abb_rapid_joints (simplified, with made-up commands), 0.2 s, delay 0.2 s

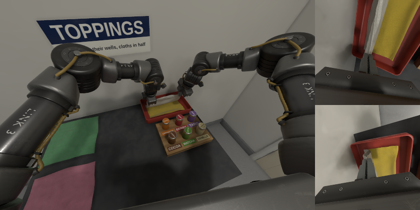R joints 107 31 -122 92 -51 -6 51, 661 -251 99, 41 7 -91, -89 -15 -42, 3. L joints 103 -12 -115 71 -69 -3 93, 625 -32 98, 41 7 -91, -90 -15 -41, 3. Torso joints 672. Base. Head -9 46. Camera 130 -12 569, 69 -10 -72, -15 -99 0
T_ROB_R: MoveAbsJ [107.3,31.1,-121.6,92.4,-51.3,-5.5,51.4], v10, fine, tool0;
T_ROB_R: g_MoveTo 2.5;
T_ROB_L: MoveAbsJ [103.5,-11.7,-114.8,70.7,-69.1,-3.1,93.0], v10, fine, tool0;
T_ROB_L: g_MoveTo 2.5;
Set_torso [671.9];
Set_base [0.0,0.0,0.0];
Set_head [-8.7,45.9];

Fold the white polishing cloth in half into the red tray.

T_ROB_R: MoveAbsJ [106.8,30.0,-123.4,92.1,-52.9,-1.4,52.4], v100, fine, tool0;
T_ROB_R: g_MoveTo 0.3;
T_ROB_L: MoveAbsJ [101.4,-11.2,-113.7,71.2,-69.7,-0.4,93.0], v100, fine, tool0;
T_ROB_L: g_MoveTo 0.4;
Set_torso [670.7];
Set_base [-0.2,0.0,0.0];
